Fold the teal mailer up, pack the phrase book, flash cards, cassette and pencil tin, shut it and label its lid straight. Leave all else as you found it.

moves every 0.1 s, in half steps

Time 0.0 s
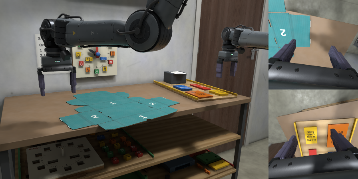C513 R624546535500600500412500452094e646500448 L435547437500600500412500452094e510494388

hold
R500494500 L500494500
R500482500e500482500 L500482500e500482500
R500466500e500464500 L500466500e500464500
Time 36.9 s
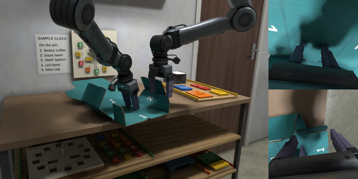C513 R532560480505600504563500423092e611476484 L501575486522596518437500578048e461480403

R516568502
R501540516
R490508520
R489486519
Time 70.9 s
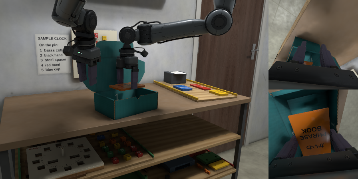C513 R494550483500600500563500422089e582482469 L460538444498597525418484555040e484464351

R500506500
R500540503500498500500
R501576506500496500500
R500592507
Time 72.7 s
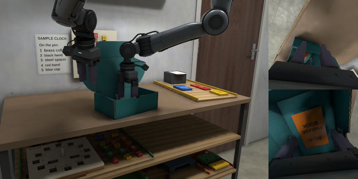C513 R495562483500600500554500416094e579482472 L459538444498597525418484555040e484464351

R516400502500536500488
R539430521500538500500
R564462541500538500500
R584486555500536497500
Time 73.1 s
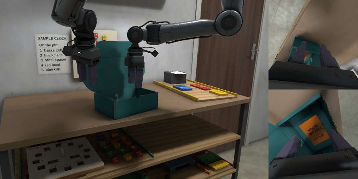C513 R505549489499600500529500404082e590483466 L459538444498597525418484555040e484464351

R589496561500536497500
R591500562500536500500
R592502561500534500500
R594506557501534498500
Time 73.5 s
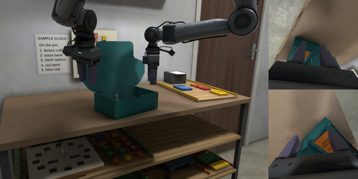C513 R525549502500600499502499400082e602482459 L460538444498597525418484555040e484464351

R594508555501536498500
R596508551501536498500
R597508550500536500500
R598510548500534500500
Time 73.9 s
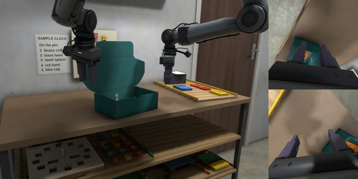C513 R547551514500600499475499403082e607480450 L459538444498597525418484555040e484464351

R597510547501534498500
R596510549501536498500
R598510548501536498500
R598512545500534500500
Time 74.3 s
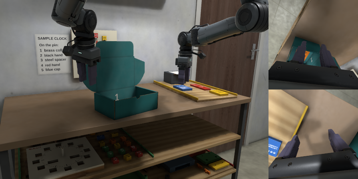C513 R569553524500600499450500413082e603479443 L459538444498597525418484555040e484464351

R598510548500534500500
R596510549501534498500
R596510549501536498500
R598510548501536498500
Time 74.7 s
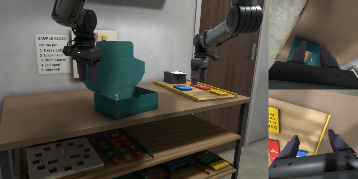C513 R590556534500600499429499430082e595481446 L459538444498597525418484555040e484464351

R598510548501534498500
R598508548501534498500
R598508548500536500500
R598510548500536500500e500506566
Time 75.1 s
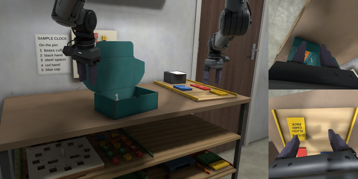C513 R612558545499600500412499452082e592483457 L459538444498597525418484555040e484464351

R591508545501532498500e508502565
R555504527501520498500e511500540
hold
R500502500
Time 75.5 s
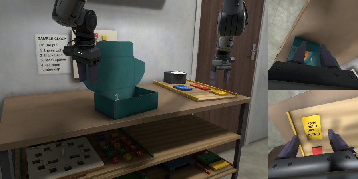C513 R622559550500600500407500463082e593483466 L459538444498597525418484555040e484464351

hold
R500506500
R500534497
R499564494
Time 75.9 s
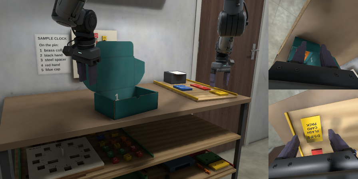C513 R622564549500600500407500463082e594483467 L459538444498597525418484555040e484464351

R500562497
R498544499500502500470
R500524500
R500512500
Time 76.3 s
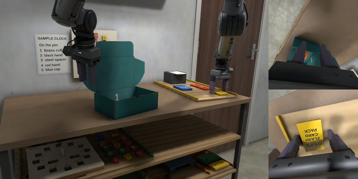C513 R622573549500600500407500463071e596483470 L459538444498597525418484555040e484464351

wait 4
R500500500500500500494
hold
hold
R492456497500484500500
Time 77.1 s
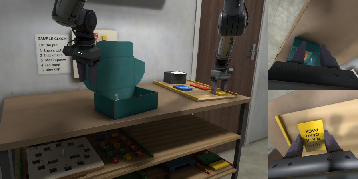C513 R622573549500600500407500463057e596483470 L459538444498597525418484555040e484464351

R485414494500470500500
R475408487500464500500
R461424479499464502500
R439452471499464502500
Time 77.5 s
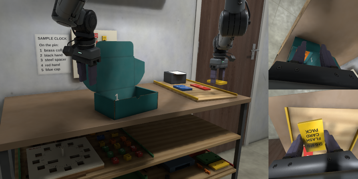C513 R616555546500600500419500442057e593483460 L459538444498597525418484555040e484464351

R421476463500462500500
R411490456500462500500
R407496455500464500500
R405496457499466502500
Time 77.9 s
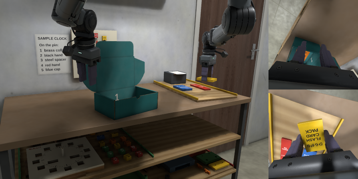C513 R597552537501600500438501421057e593481448 L459538444498597525418484555040e484464351

R407496455499466502500
R405496457500464500500
R405496457500464500500
R407496458499464502500
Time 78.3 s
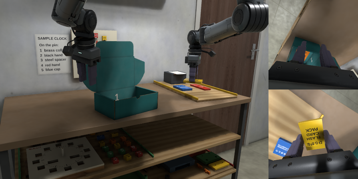C513 R577551528501600500461501408057e601479442 L459538444498597525418484555040e484464351

R407496458499464502500
R407496455499466502500
R407496455500466500500
R405496457500464500500
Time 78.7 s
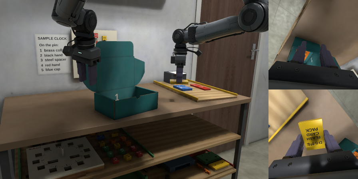C513 R556550518501600500487500401057e608479446 L459538444498597525418484555040e484464351

R407498458499464502500
R405498457499464502500
R405496454499464502500
R408496454500466500500
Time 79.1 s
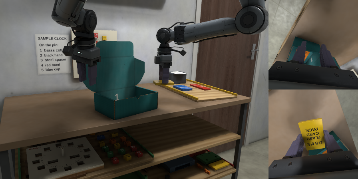C513 R535549508500600500515500401057e607481455 L459538444498597525418484555040e484464351

R409498452500466500500
R411500449499464502500
R411502446499464502500
R412502444500464500500
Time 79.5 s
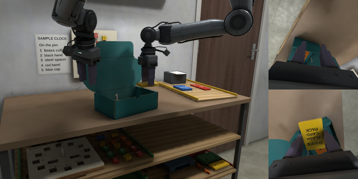C513 R515549497500600500541500409057e598483464 L459538444498597525418484555040e484464351

R413502446500466500500
R413502443499466502500
R420502447499466502500
R450500470500480500500
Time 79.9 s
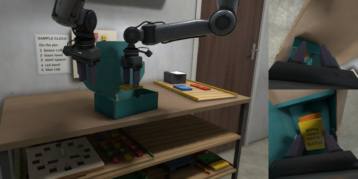C513 R497550485500600500563500423057e584482469 L459538444498597525418484555040e484464351

R483500490500494500500
R501500498
hold
R500506500
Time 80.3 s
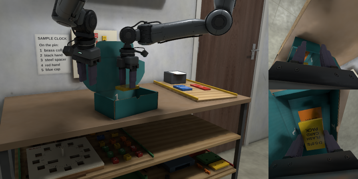C513 R495550483500600500565500424057e582482469 L459538444498597525418484555040e484464351

R499538502
R500572503
R500586503499502502500
R499582502e479496512
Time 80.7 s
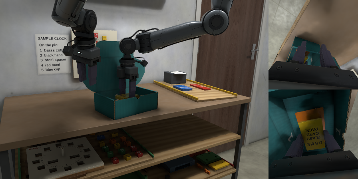C513 R494563484500600500565500424057e579481473 L459538444498597525418484555040e484464351

R499560502e481496506
R500536500502500501513e488498503
R500516500
R501512498
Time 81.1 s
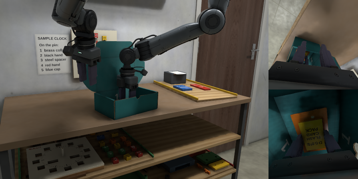C513 R494571484500600500565500424057e576481474 L460538444498597525418484555040e484464351

hold
hold
R498504499500500500500
hold
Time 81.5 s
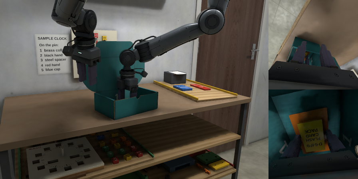C513 R494573484500600500565500424070e576481474 L459538444498597525418484555040e484464351

hold
hold
R504456498500516500500
R506412495500532500500
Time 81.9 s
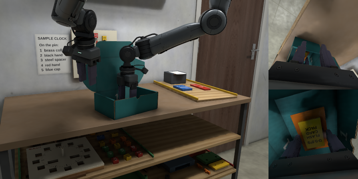C513 R494566483500600500558500419070e578481473 L459538444498597525418484555040e484464351

R512398494500538500500
R519408501500538500524
R541438522500540500500
R564468541500540497500
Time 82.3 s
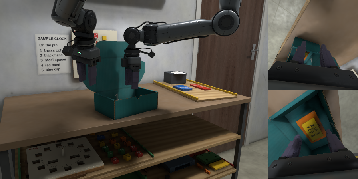C513 R501550486499600500532500405070e588483467 L459538444498597525418484555040e484464351

R582488554500538497500
R587498557500538500500
R589502558500538500500
R587500560501538498500
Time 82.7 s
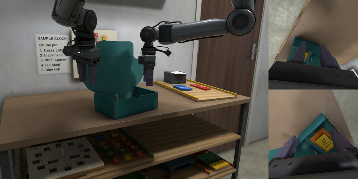C513 R520549498500600499504499400094e600482461 L460538444498597525418484555040e484464351

R583500562501538498500
R581504565500538500500
R575506571500538500500
R569508576501538498500
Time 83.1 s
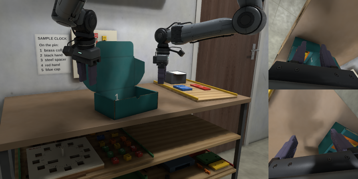C513 R538550513500600499475499403094e605481454 L459538444498597525418484555040e484464351

R560510585501536498500
R555512588500536500500
R552512589502538501500
R554512590501538498500
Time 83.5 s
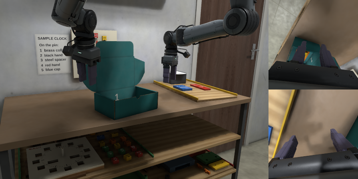C513 R550552532499600500448499414094e598482456 L459538444498597525418484555040e484464351

R553512592501538498500
R550512592501538498500
R551514590501538498500
R554512593500538500500
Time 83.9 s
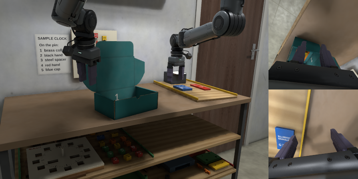C513 R561556553500600500426500433094e592483467 L459538444498597525418484555040e484464351

R554512593500538500500
R553512592501536498500
R554512590503536500500
R550510582503534500500
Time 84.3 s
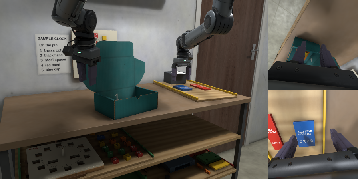C513 R573558572500600500410500456094e588481484 L459538444498597525418484555040e484464351

R530506551500522500500
R509502519500508500500
hold
hold
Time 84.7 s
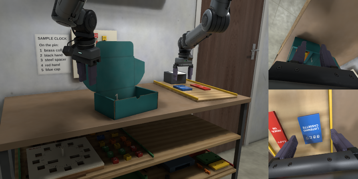C513 R576559577500600500407500462094e587479491 L459538444498597525418484555040e484464351

hold
hold
R503534507500502500500
R507568515
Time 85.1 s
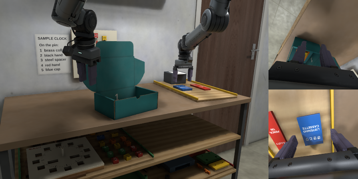C513 R576564578500600500407500463094e587478492 L459538444498597525418484555040e484464351

R506564512
R502542504500500500470
R501526498
R500512500
